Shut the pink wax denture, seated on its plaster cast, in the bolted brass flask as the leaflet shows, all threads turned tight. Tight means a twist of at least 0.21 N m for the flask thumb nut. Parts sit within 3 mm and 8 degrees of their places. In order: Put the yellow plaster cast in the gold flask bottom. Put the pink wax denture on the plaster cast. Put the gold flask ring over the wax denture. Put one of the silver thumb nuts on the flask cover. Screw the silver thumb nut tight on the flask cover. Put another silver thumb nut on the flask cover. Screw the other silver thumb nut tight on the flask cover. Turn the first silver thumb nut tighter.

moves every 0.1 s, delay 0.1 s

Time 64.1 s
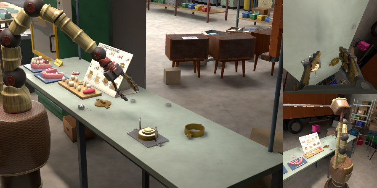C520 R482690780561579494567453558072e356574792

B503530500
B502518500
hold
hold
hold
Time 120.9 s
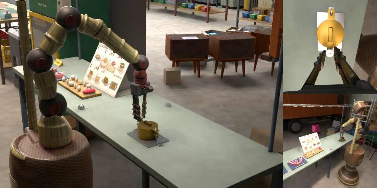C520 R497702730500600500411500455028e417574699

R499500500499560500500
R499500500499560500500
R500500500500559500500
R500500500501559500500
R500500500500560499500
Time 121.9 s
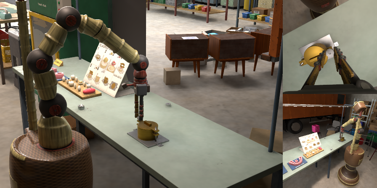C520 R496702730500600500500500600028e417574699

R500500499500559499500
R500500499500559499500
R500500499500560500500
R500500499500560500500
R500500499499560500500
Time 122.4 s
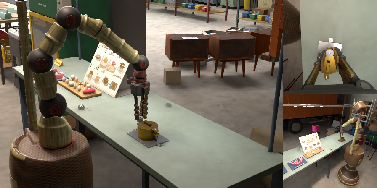C520 R496702730500600500579500561028e417574699

R500500499499560500500
R500500499499560499500
R500500499500560499500
R500500499500559500500
R500500499500556500510
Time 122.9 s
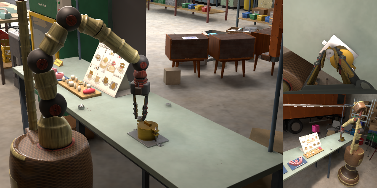C520 R497703730500600500593500464028e417574699

R499500499500540500500
R499500499500522500500
hold
hold
hold
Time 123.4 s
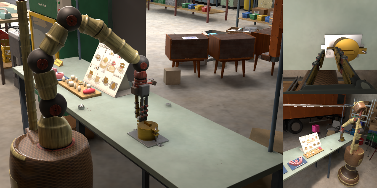C520 R497703730499600500558501419039e417574699

hold
hold
R500499499500478500500
R500499499500455500500
R499498500500442500500
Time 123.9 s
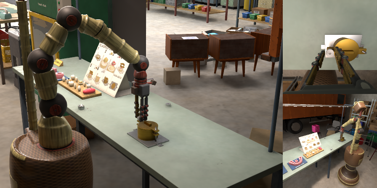C520 R497703730500600500572500431039e417574699

R499498500501441500500
R499498499501441500500
R499498498501441500500
R499498498500441500500
R499498499500441500500
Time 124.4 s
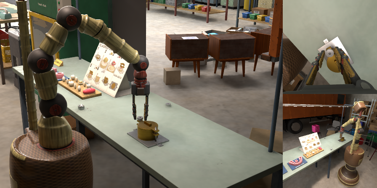C520 R497703730500600500597500525039e417574699

R499499499500441500500
R499499499501441500500
R499499499500441500500
R500498499500441500500
R499498499500441500500
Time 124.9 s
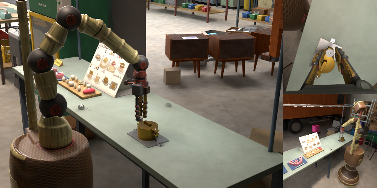C520 R496703730500600500539500592039e417574699

R499498498500441501500
R499499498500441501500
R500499499500441500500
R500498499501441500500
R500498499501441500500
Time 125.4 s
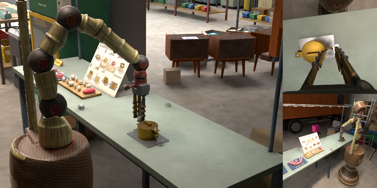C520 R497703730500600500434500575039e417573699

R500498499500441500500
R500499499500441500500
R499498499500441500500
R499498499501441500500
R499498499501441500500
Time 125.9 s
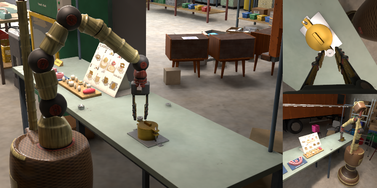C520 R497702730500600500401500483039e417573699

R500498499500441500500
R500498499500441500500
R500498500500441500500
R499498499501441500500
R499498499501445500480
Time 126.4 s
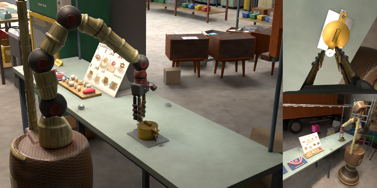C520 R497702730500600500454500411039e417573699

R499498499500461500500
R500499499500480500500
R500499499500496500500
R500499499500507500500
R499498499500527500500
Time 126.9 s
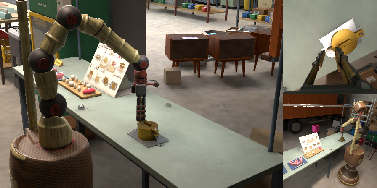C520 R497702730500600500507500400031e417573699

R499498499500545500500
R499498499500556500500
R499498499500558500500
R499498499500559500500
R499498499499559500500
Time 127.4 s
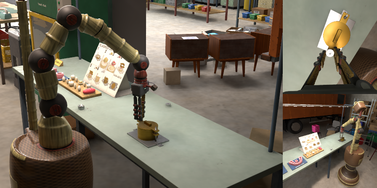C520 R497702730500600500433500426029e417573699

R499498500499559500500
R499498500499558500500
R499498500500558500500
R499498500500559500500
R499498500500559500500
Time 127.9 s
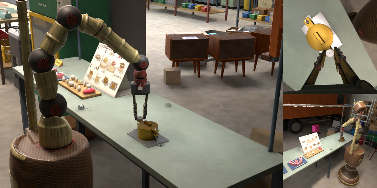C520 R497702730500600500400500508028e417573699

R499498500500559500500
R499498500500558499500
R500498500500558499500
R500498500500559499500
R500498500500559499500
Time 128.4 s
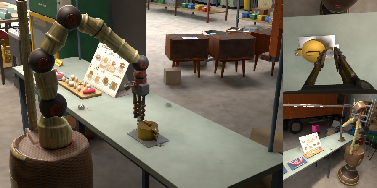C520 R496702730500600500463500593028e417573699

R500498500500559499500
R500498500500558500500
R500498500499558500500
R501499500499558500500
R501499500499559499500
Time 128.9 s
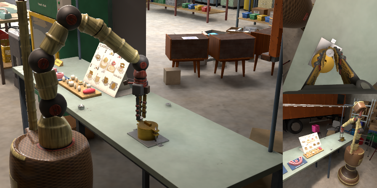C520 R496702730499600500559500581028e417573700

R501499499500559499500
R501499499500559499500
R500499499500558500500
R500499499499558500500
R500499499499559500500
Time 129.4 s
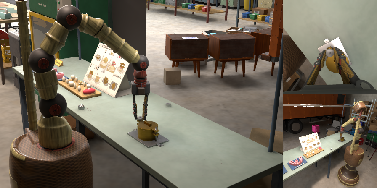C520 R496702730500600500600500493028e418573700

R500499499499559500500
R500498498500555499510
R500498498500539499500
R499498498500521500500
hold
